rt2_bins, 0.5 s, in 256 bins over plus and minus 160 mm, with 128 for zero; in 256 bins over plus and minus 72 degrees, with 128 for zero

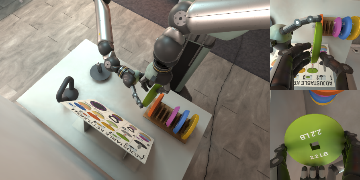R 445 -116 264, 25 97 1, -97 25 0, 126, tips 0 -78 143, 23 74 146, 0 78 145, -23 74 146. L 456 -111 337, 0 1 -100, 20 98 1, 22, tips 0 20 144, 23 -18 147, 0 -19 147, -23 -20 147. Base. Camera 761 -92 899, -42 -13 -90, -41 91 6

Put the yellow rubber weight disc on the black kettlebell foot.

0 114 82 108 104 137 123 6 128 128 128 128 128 128 128 128 128 128 128 128 127 151 146 128 128 89 205 128 130 129 128 126 128 128 128 128 128 128 128 128 128 128
